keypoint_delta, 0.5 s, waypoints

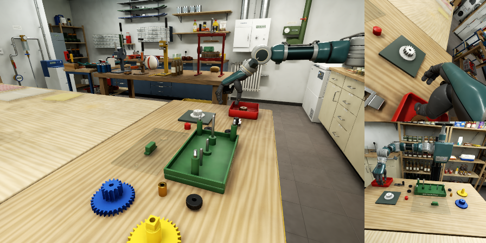R 201 228 796, 0 100 0, -93 0 38, 51, tips 15 14 124, 24 80 125, 7 80 125, -10 40 66, -22 39 60. Base. Camera 290, 0 37 93, 100 1 0

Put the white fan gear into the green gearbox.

R362493463495500502504500499t500500500i500501500m500500500r500500499l500500500 B500500500
